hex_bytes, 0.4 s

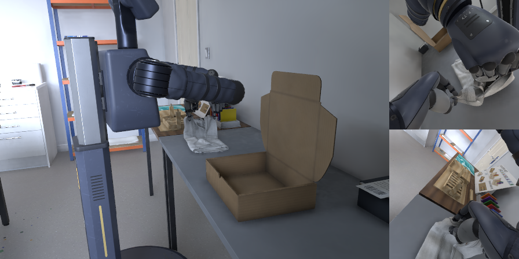R -40 326 1478, 0 100 -1, -18 1 98, 0, tips 14 41 123, 16 56 124, 7 45 62, -10 43 56, -22 42 51. L 88 326 1503, 0 100 0, -18 0 98, 0, tips 9 -41 122, 16 -55 124, 7 -45 63, -10 -43 56, -22 -42 51. Base. Camera 433, -1 25 97, 100 4 0

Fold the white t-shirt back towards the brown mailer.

90C8E57FE7F0809733FFF8008008008017F47F880080080080080080080080080091694E8078017FB735FFF800800800800800800800800800800800800800800800800800726
